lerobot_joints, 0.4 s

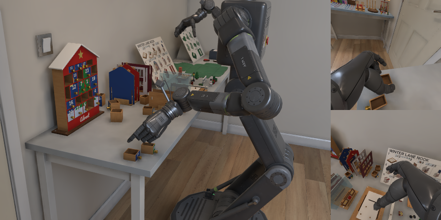R joints 3 61 34 99 90 -89 11, 380 -460 339, 0 50 -86, 100 0 0, 96, tips 15 -12 123, 21 106 124, 4 106 125, -13 107 122, -28 104 102. L joints -42 42 1 128 -27 -71 150, 278 443 90, 73 4 -69, 6 -100 0, 40, tips 15 -9 124, 15 -84 126, 7 -44 74, -10 -40 66, -21 -39 60. Torso joints 376. Base. Camera -179 1388 587, 32 -88 -35, -94 -35 3
{"right_j1.pos": 2.9, "right_j2.pos": 60.7, "right_j3.pos": 33.6, "right_j4.pos": 99.2, "right_j5.pos": 89.8, "right_j6.pos": -89.2, "right_j7.pos": 10.7, "right_grip.pos": 100, "right_thumb_x.pos": 14.9, "right_thumb_y.pos": -12.0, "right_thumb_z.pos": 123.1, "right_index_x.pos": 21.1, "right_index_y.pos": 105.7, "right_index_z.pos": 124.2, "right_middle_x.pos": 3.9, "right_middle_y.pos": 106.3, "right_middle_z.pos": 125.3, "right_ring_x.pos": -12.5, "right_ring_y.pos": 106.7, "right_ring_z.pos": 121.6, "right_little_x.pos": -28.2, "right_little_y.pos": 104.4, "right_little_z.pos": 102.2, "left_j1.pos": -42.1, "left_j2.pos": 41.6, "left_j3.pos": 1.4, "left_j4.pos": 128.5, "left_j5.pos": -26.8, "left_j6.pos": -70.6, "left_j7.pos": 149.6, "left_grip.pos": 41, "left_thumb_x.pos": 15.2, "left_thumb_y.pos": -9.3, "left_thumb_z.pos": 124.2, "left_index_x.pos": 15.3, "left_index_y.pos": -84.3, "left_index_z.pos": 125.7, "left_middle_x.pos": 6.6, "left_middle_y.pos": -43.6, "left_middle_z.pos": 73.8, "left_ring_x.pos": -10.1, "left_ring_y.pos": -40.4, "left_ring_z.pos": 66.3, "left_little_x.pos": -21.3, "left_little_y.pos": -38.7, "left_little_z.pos": 59.9, "t1.pos": 376.1, "forward.pos": 0.0, "left.pos": 0.0, "turn_left.pos": 0.0}

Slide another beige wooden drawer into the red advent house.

{"right_j1.pos": 3.1, "right_j2.pos": 60.8, "right_j3.pos": 33.4, "right_j4.pos": 99.2, "right_j5.pos": 89.8, "right_j6.pos": -89.1, "right_j7.pos": 10.8, "right_grip.pos": 100, "right_thumb_x.pos": 14.9, "right_thumb_y.pos": -12.0, "right_thumb_z.pos": 123.1, "right_index_x.pos": 21.1, "right_index_y.pos": 105.6, "right_index_z.pos": 124.2, "right_middle_x.pos": 3.9, "right_middle_y.pos": 106.3, "right_middle_z.pos": 125.3, "right_ring_x.pos": -12.6, "right_ring_y.pos": 106.7, "right_ring_z.pos": 121.6, "right_little_x.pos": -28.2, "right_little_y.pos": 104.3, "right_little_z.pos": 102.2, "left_j1.pos": -42.0, "left_j2.pos": 35.3, "left_j3.pos": 1.1, "left_j4.pos": 121.2, "left_j5.pos": -32.3, "left_j6.pos": -62.9, "left_j7.pos": 150.2, "left_grip.pos": 42, "left_thumb_x.pos": 15.3, "left_thumb_y.pos": -9.4, "left_thumb_z.pos": 124.3, "left_index_x.pos": 15.4, "left_index_y.pos": -83.8, "left_index_z.pos": 124.9, "left_middle_x.pos": 6.6, "left_middle_y.pos": -43.6, "left_middle_z.pos": 73.9, "left_ring_x.pos": -10.3, "left_ring_y.pos": -40.7, "left_ring_z.pos": 65.5, "left_little_x.pos": -20.9, "left_little_y.pos": -38.7, "left_little_z.pos": 59.9, "t1.pos": 375.5, "forward.pos": 0.0, "left.pos": 0.0, "turn_left.pos": 0.0}
